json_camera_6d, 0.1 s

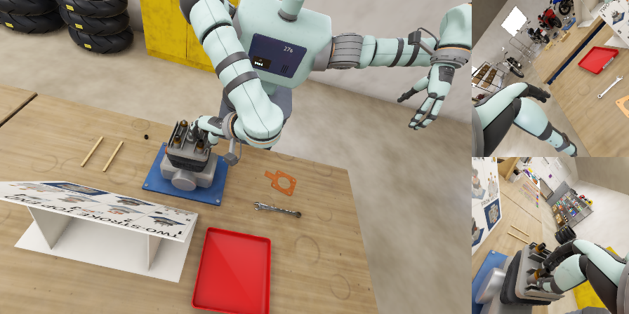R -90 -41 555, -36 45 82, -74 -67 5, 22, tips 12 22 105, 20 56 105, 5 57 106. L 436 -116 535, -20 57 79, 14 -79 60, 81, tips 13 10 103, 18 -89 104, 3 -90 105. Base. Camera 665, 20 -57 -79
{"right": {"position": [-0.090, -0.041, 0.555], "rotation": [-0.567, 0.591, -0.574, -0.743, -0.668, 0.046], "gripper": 0.022, "thumb": [0.012, 0.022, 0.105], "index": [0.020, 0.056, 0.105], "middle": [0.005, 0.057, 0.106]}, "left": {"position": [0.436, -0.116, 0.535], "rotation": [-0.968, -0.237, -0.079, 0.143, -0.786, 0.602], "gripper": 0.081, "thumb": [0.013, 0.010, 0.103], "index": [0.018, -0.089, 0.104], "middle": [0.003, -0.090, 0.105]}, "base": [0.000, 0.000, 0.000]}

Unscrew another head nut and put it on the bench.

{"right": {"position": [-0.090, -0.040, 0.555], "rotation": [-0.861, 0.271, -0.430, -0.417, -0.860, 0.294], "gripper": 0.022, "thumb": [0.012, 0.022, 0.105], "index": [0.019, 0.057, 0.105], "middle": [0.005, 0.058, 0.106]}, "left": {"position": [0.436, -0.117, 0.535], "rotation": [-0.968, -0.237, -0.079, 0.144, -0.786, 0.602], "gripper": 0.081, "thumb": [0.013, 0.010, 0.103], "index": [0.018, -0.089, 0.104], "middle": [0.003, -0.090, 0.105]}, "base": [0.000, 0.000, 0.000]}
